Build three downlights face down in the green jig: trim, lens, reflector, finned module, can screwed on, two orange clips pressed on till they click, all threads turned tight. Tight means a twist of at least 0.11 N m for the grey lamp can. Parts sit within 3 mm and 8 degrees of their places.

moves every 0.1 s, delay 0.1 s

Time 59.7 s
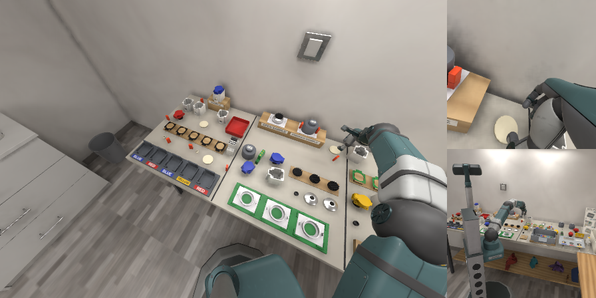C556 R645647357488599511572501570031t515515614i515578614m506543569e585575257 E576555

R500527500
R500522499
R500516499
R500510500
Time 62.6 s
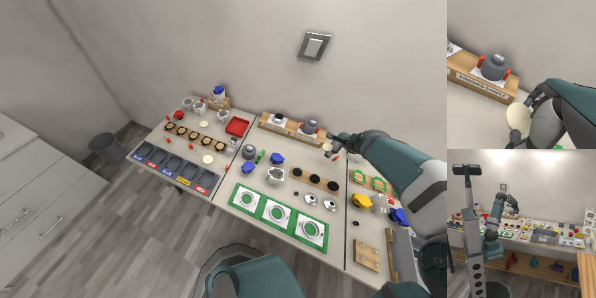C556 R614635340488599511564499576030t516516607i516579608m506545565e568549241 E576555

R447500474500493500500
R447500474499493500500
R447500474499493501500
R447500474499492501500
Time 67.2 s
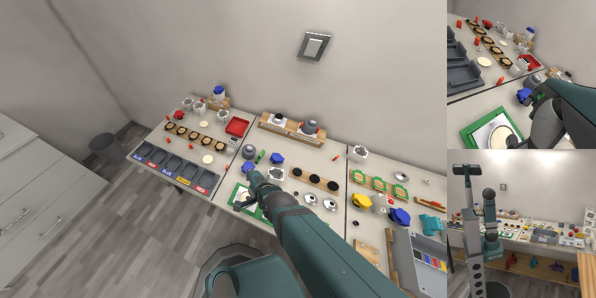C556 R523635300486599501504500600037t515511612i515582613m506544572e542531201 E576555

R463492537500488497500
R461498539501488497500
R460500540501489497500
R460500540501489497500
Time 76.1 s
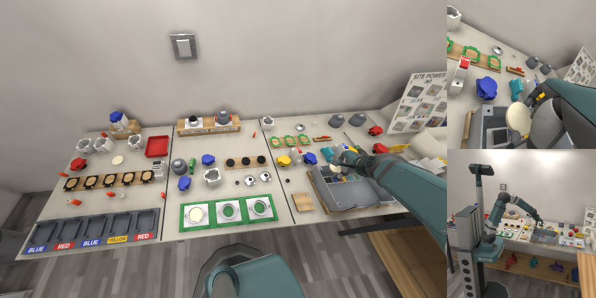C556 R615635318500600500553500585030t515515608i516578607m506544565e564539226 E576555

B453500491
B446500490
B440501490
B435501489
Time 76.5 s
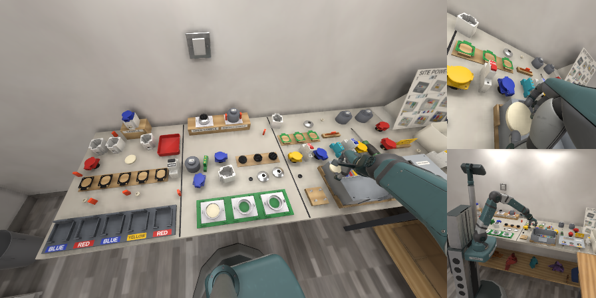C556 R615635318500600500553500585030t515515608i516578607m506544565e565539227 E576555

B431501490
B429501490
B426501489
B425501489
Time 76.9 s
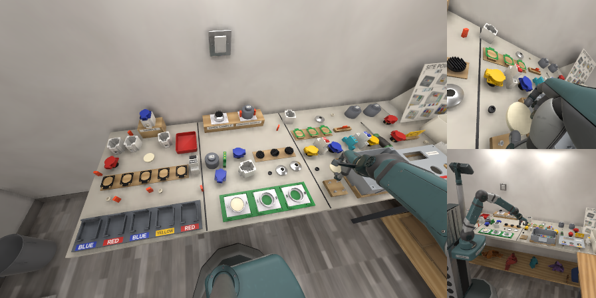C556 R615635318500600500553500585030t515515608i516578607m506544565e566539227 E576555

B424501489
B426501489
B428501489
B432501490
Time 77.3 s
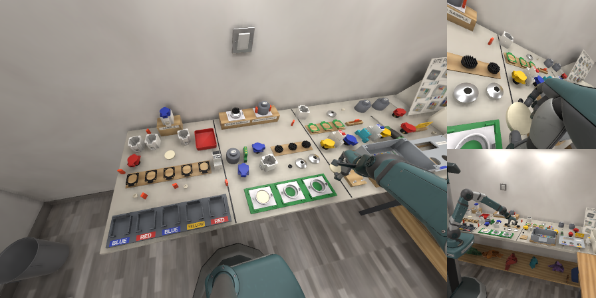C556 R616635318500600500553500585030t515515608i516578607m506544565e566539227 E576555

B435501491
B440500492
B446500492
B453500492
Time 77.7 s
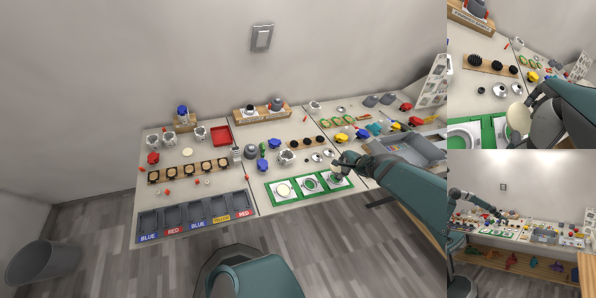C556 R616635318500600500553500585030t515515608i516578607m506544565e566539227 E576555

B460500492
B468500495
B476500496
B485500498
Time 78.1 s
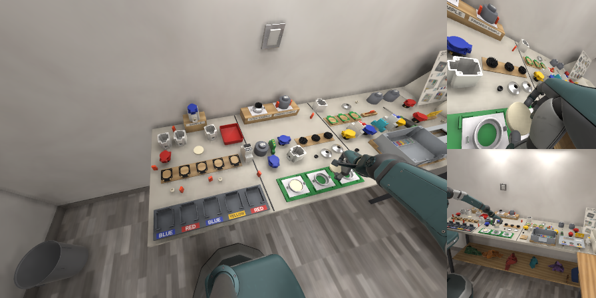C556 R616635318500600500553500585030t515515608i516578607m506544565e564539226 E576555

hold
hold
hold
R499514499 B499500500
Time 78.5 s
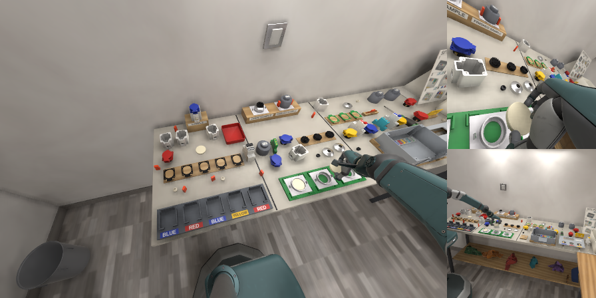C556 R615635317500600500553500585030t515515608i516578607m506544565e562539226 E576555

R497527499
R498534499
R499531499
R499526499
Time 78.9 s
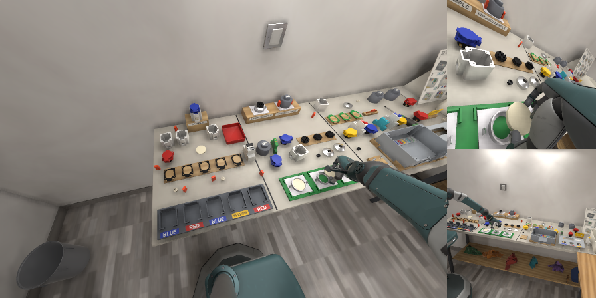C556 R615646317500600500553500585030t515515608i516578607m506544565e565541229 E576555

R499522499
R500516500
R500512500t500503499i500498500
R500506500t500501500i500499500
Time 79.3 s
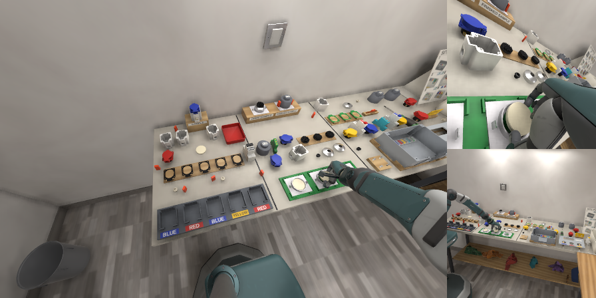C556 R615654317500600500553500585030t515515608i516578607m506544565e567544233 E576555

Rt500499502i500501501
Rt499497504i499503504
hold
hold
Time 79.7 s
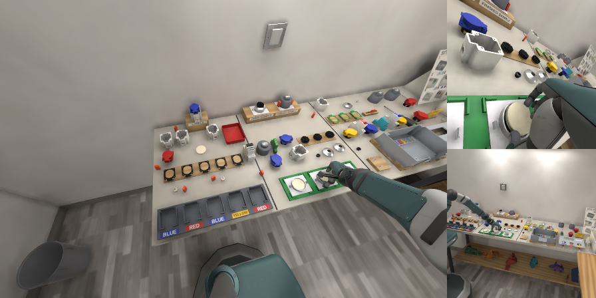C556 R615654317500600500553500585032t515515610i515581611m506544565e568544234 E576555

hold
R500502499t499496503
R500501499
R499501499t499495504
Rt498494503
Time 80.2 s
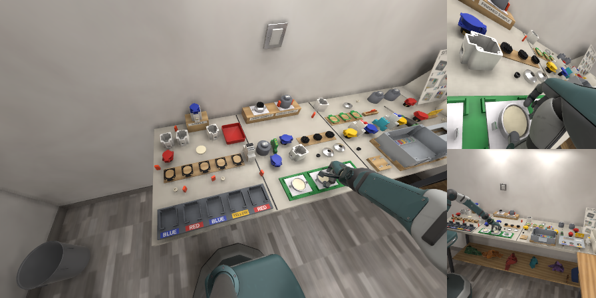C556 R615654317500600500553500585033t515515611i515581612m506544565e568544234 E576555

Rt498493503
R499503499
R499501499t498492502
R499489499t498492501
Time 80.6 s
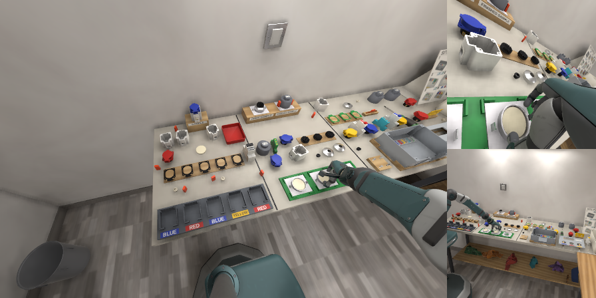C556 R615653317500600500553500585033t515515613i515581612m506544565e567544233 E576555

R498474499
R494457501500499500500t500500498i500500501m500500502
R487451503500497500500t502503498m500500505
R472459508500494500500t502504498m500500506
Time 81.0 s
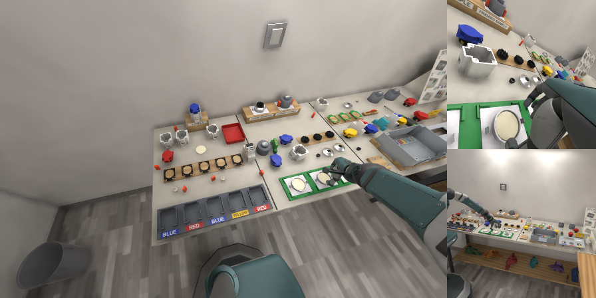C556 R614644317500600500553500585040t513508614i515582612m506544566e564541229 E576555

R456473513500491500500m500500506
R446487516500489500500m500500504
R443495517500488500500m500500503
R441499517500487500500
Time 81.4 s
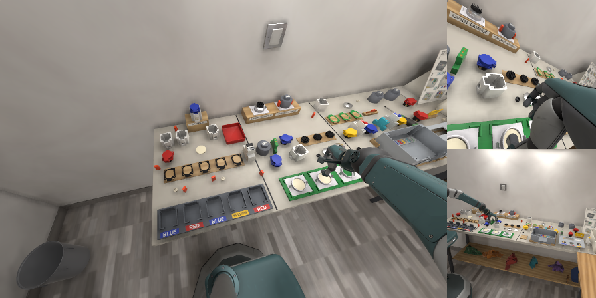C556 R599631321500600500543500590036t515512612i515582613m506544573e557537223 E576555

R440501518500487500500
R440501518500488501500
R440500517500488501500
R440500517500488501500
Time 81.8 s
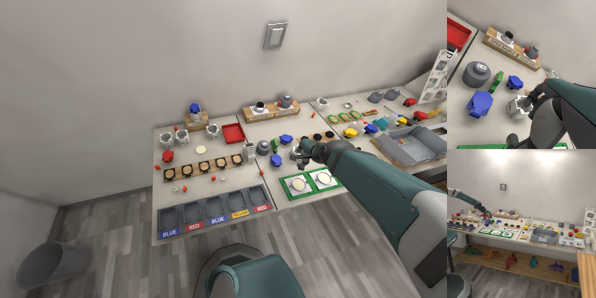C556 R576631328501600500526500597036t515512612i515582613m506544574e551537224 E576555

R440500517500488500500
R440500517500488500500
R440500517500488500500
R440500517500488501500
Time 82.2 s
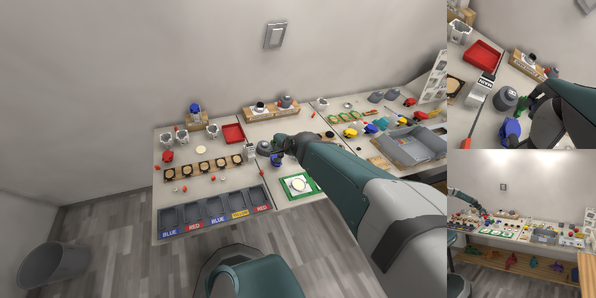C556 R553631334500600500509500600036t515512612i515582613m506544574e546538228 E576555

R440500517500489501500
R440500517500489501500
R440500516501489500500
R441500516501490500500
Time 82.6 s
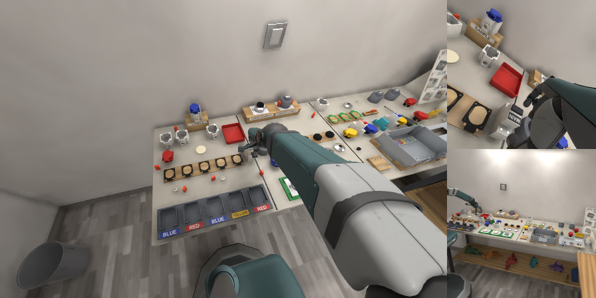C556 R529631341500600499492501600036t515512612i515582613m506544574e541540234 E576555

R441500516500490501500
R441500516500491501500
R441500516500491500500
R441500516501491500500
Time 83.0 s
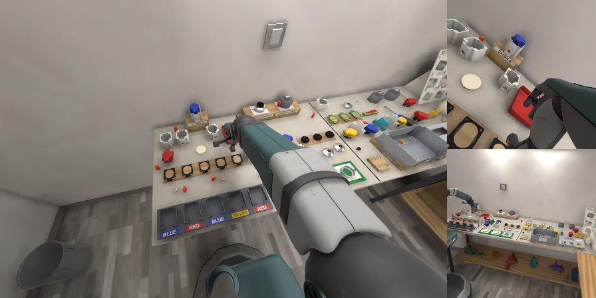C556 R505631348500600499478501598036t515512612i515582613m506544574e533545241 E576555

R442502516501491500500
R445511514501492501500
R452520512500494501500
R468527508500496501500
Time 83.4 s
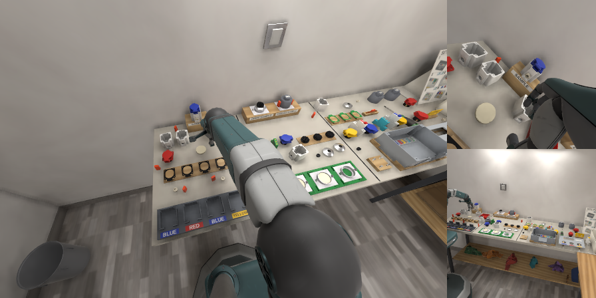C556 R483633354500600500466500594036t515512612i515582613m506544574e524553249 E576555

R484527504
R495517500501499500500
hold
R500501499
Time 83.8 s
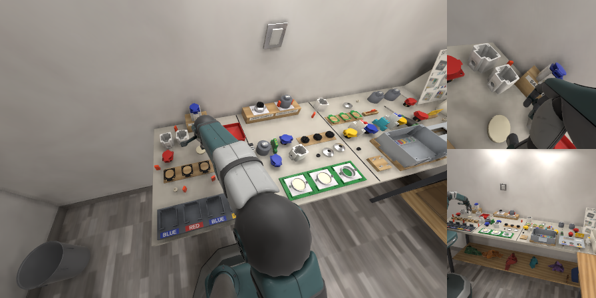C556 R474643356500600500462501593036t515512612i515582613m506544574e519560254 E576555

hold
R500502500
R500513500
R500525499
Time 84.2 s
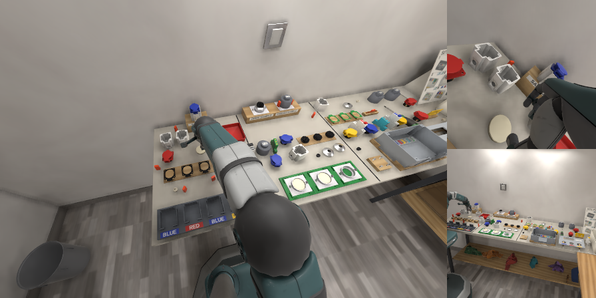C556 R474643356500600500462500593036t515512612i515582613m506544574e519560254 E576555

R500531499
R500528499
R500525499
R500521500
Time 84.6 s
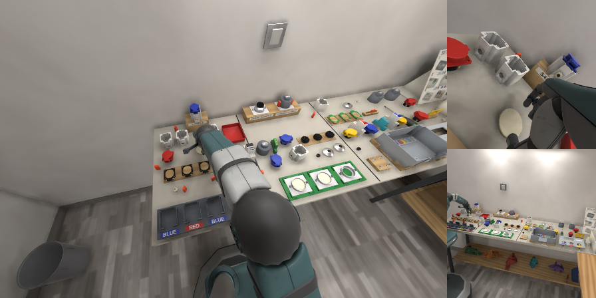C556 R474655356500600500462500593036t515512612i515582613m506544574e518564258 E576555

R500515500
R500510500
Rt501505495i501495495
R500508500
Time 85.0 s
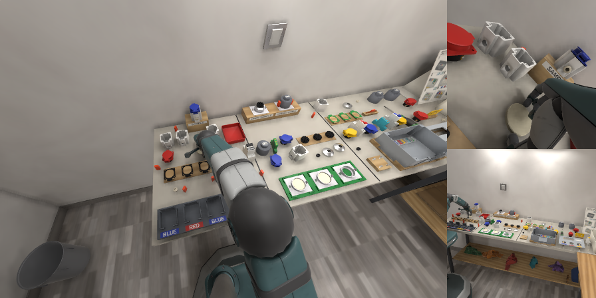C556 R473660357500600500462500593036t515512611i515582612m506544574e517566259 E576555

hold
R500504499t500500501i500500501
R500503499500500500500t500502501i500497501m500500498
Rm500500497
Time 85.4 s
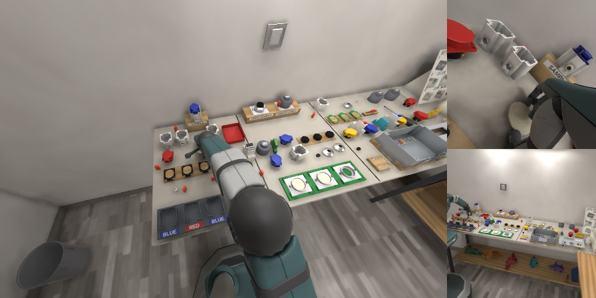C556 R473661356500600500462500593030t516516607i516579608m506544574e517566259 E576555

Rt500503500i500497500m500500497
Rm500500497
Rm500500497
hold
Rm500500497
R500502499
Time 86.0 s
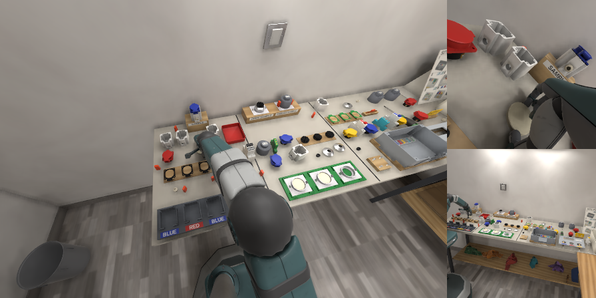C556 R473661356500600500462499593030t515516608i516578608m506544569e517566259 E576555

R500490499
R500476499m500501498
R500458499
R503449498
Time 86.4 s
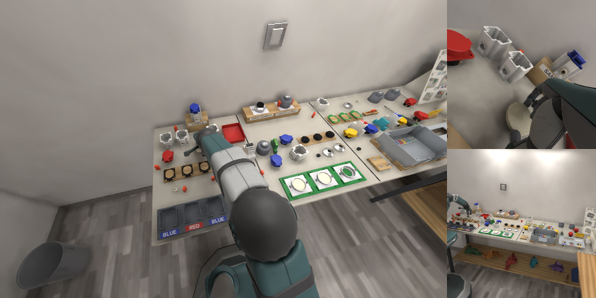C556 R474654356500600500462500593030t515516608i516578609m506544566e518564258 E576555

R515451492500502500500
R529461484500504500500
R541476477500505500500
R547489474499506500500
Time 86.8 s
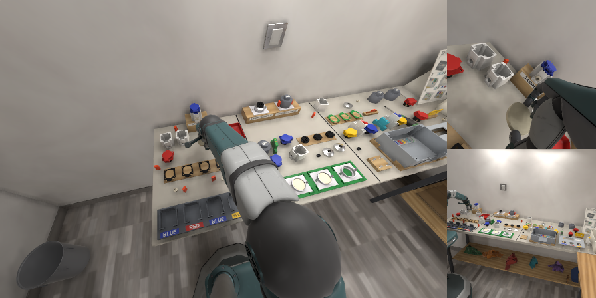C556 R481636352500600501465499594031t515516608i516578609m506545565e523554250 E576555

R550498473499507500500
R551500473499507500500
R551500473500508500500
R551500473500508500500
